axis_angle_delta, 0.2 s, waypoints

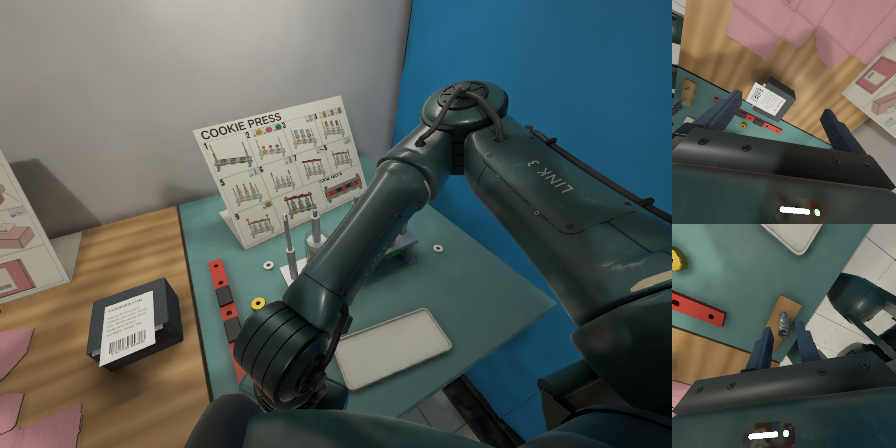R 221 -18 73, -1 0 -100, -66 -75 0, 31. L 431 340 295, 0 0 -100, 88 48 0, 110. Base. Head -19 41. Camera 109 -27 512, 71 -24 -66, -33 -95 0

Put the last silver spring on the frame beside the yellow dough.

right position: 0.0 0.0 -1.2; rotation: 0.32 -0.94 -0.15 0.1
base: 0.0 0.0 0.0
head: -0.2 0.0
